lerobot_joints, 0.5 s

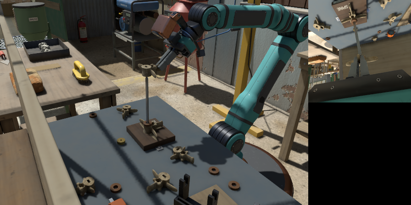R joints -7 -40 125 -2 46 3, 423 41 272, 75 7 -65, -9 100 0, 6. Camera 794 828 579, -36 -81 -46, -91 40 0
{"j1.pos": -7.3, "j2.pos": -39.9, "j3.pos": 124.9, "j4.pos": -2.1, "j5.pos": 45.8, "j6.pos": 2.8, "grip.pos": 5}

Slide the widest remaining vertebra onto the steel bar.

{"j1.pos": -7.4, "j2.pos": -40.4, "j3.pos": 127.4, "j4.pos": -2.2, "j5.pos": 43.8, "j6.pos": 2.9, "grip.pos": 0}
